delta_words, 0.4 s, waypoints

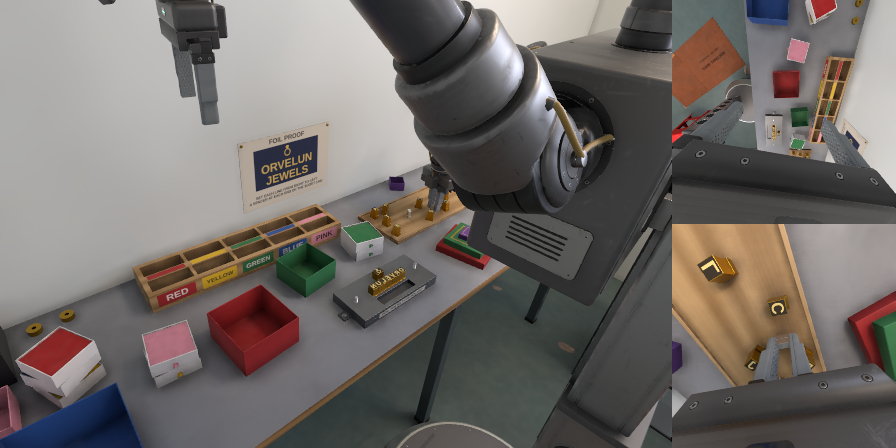R 342 667 1129, 0 100 1, 53 1 -85, 17. L -177 177 552, 0 100 0, -49 0 87, 110. Base. Camera 703, 2 55 83, 100 -4 0

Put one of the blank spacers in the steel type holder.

R left 6 up 46 near 15 tipaway 0 close 17 L right 0 B500500500
